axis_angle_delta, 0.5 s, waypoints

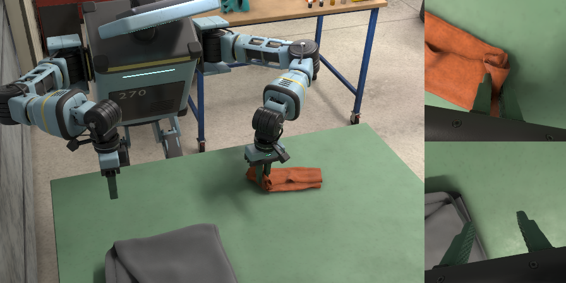R 598 -194 164, 9 -1 -100, -99 6 -9, 61. L 537 261 29, 0 -2 -100, 5 -100 2, 12. Base. Camera 1702 -267 1091, -77 24 -59, 30 95 0

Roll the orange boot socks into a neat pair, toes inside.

right position: 0.0 0.0 0.0
left position: 0.0 0.2 0.0; rotation: -0.98 -0.15 -0.11 0.5; gripper: 2.7
base: 0.0 0.0 0.0
